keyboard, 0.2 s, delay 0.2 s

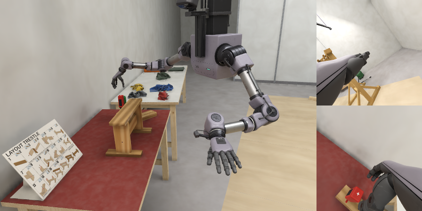R -374 491 1884, 13 99 -2, -98 13 17, 65, tips 15 7 125, 24 87 126, 5 87 126, -14 87 122, -36 87 110. L 195 532 686, -2 88 -47, 4 47 88, 29, tips 55 -104 74, 30 -143 97, 5 -153 102, -20 -145 97, -44 -122 85. Base. Camera 801, -2 34 94, 100 6 0

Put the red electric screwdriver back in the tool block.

-
